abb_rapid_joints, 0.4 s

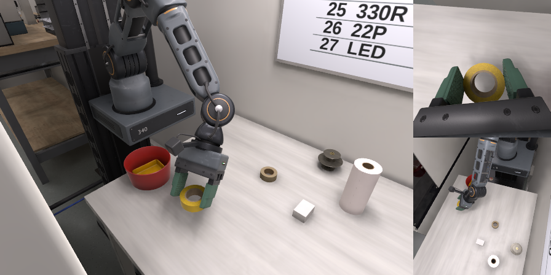R joints 5 38 101 -62 42 -63, 561 -159 80, 18 -62 -77, -96 -29 0, 61. Torso joints 392. Camera 861 -391 483, -60 57 -56, 70 71 -3
MoveAbsJ [5.3,38.4,101.3,-62.4,42.4,-63.3], vmax, fine, tool0;
g_MoveTo 61.2;
Set_torso [392.2];

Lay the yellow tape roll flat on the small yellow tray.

MoveAbsJ [5.3,26.5,118.1,-61.5,46.1,-52.8], vmax, fine, tool0;
g_MoveTo 56.3;
